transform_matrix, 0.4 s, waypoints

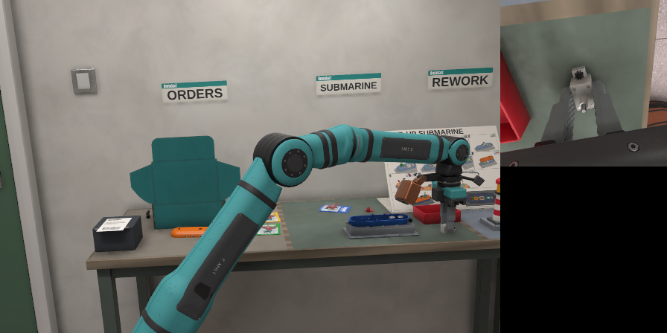R 188 -928 825, 0 0 -100, -99 16 0, 21. Base. Camera -933 0 1310, 94 -27 -20, -29 -96 -5
matrix: -0.159 -0.987 -0.004 0.188 -0.987 0.159 0.000 -0.928 0.001 0.004 -1.000 0.825; gripper: 0.021
base: 0.000 0.000 0.000

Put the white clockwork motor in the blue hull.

matrix: -0.329 -0.944 -0.003 0.190 -0.944 0.329 0.003 -0.923 -0.001 0.004 -1.000 0.851; gripper: 0.000
